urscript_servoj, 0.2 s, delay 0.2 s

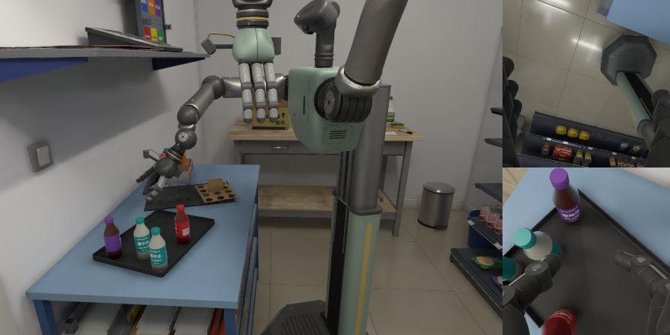R joints 93 17 -107 91 -50 -31 -130, 679 12 192, 62 19 -77, 29 -96 0, 49, tips 0 -34 145, 23 98 133, 0 32 146, -23 102 129. L joints 4 146 5 101 -85 57 -165, 386 458 541, 0 0 -100, 0 -100 0, 126, tips 0 76 145, 23 -74 147, 0 -74 147, -23 -74 147. Torso joints 837. Base. Camera 504 1093 636, -16 -93 -32, -98 18 -1
servoj([1.6173, 0.3052, -1.8651, 1.5891, -0.8642, -0.5353, -2.2667]) # right
rq_move(157) # right
set_thumb([0.000, -0.034, 0.145]) # right
set_index([0.023, 0.098, 0.133]) # right
set_middle([0.000, 0.032, 0.146]) # right
set_ring([-0.023, 0.102, 0.129]) # right
servoj([0.0623, 2.5542, 0.0910, 1.7597, -1.4766, 0.9888, -2.8830]) # left
rq_move(0) # left
set_thumb([0.000, 0.076, 0.145]) # left
set_index([0.023, -0.074, 0.147]) # left
set_middle([0.000, -0.074, 0.147]) # left
set_ring([-0.023, -0.074, 0.147]) # left
set_torso([0.837])
set_base([0.000, 0.000, 0.0000])

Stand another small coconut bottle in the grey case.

servoj([1.5921, 0.1295, -1.8625, 1.3896, -0.8036, -0.4515, -2.3834]) # right
set_thumb([0.000, -0.035, 0.145]) # right
set_index([0.023, 0.104, 0.127]) # right
set_ring([-0.023, 0.102, 0.130]) # right
servoj([0.0631, 2.5544, 0.0917, 1.7605, -1.4771, 0.9898, -2.8825]) # left
set_base([0.000, 0.000, 0.0002])
